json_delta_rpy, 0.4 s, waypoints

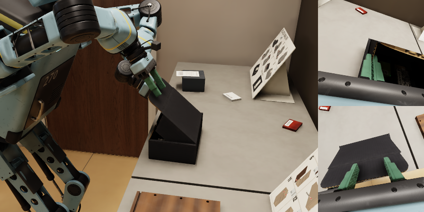R 497 -24 222, 57 -1 -82, -1 -100 1, 60. L 514 111 125, 88 2 -48, 6 -100 6, 2. Base. Camera 719 -1086 669, -19 89 -43, 98 21 1

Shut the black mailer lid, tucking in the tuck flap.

{"right": {"position": {"x": -10.4, "y": 4.4, "z": -10.8}, "rotation": {"roll": 0.2, "pitch": -0.1, "yaw": 0.0}}, "left": {"position": {"x": -0.1, "y": -0.3, "z": 0.8}, "rotation": {"roll": 0.0, "pitch": 0.2, "yaw": 0.1}, "grip": 0.00}, "base": {"forward": 0.6, "left": 0.2, "turn_left": 0.0}}
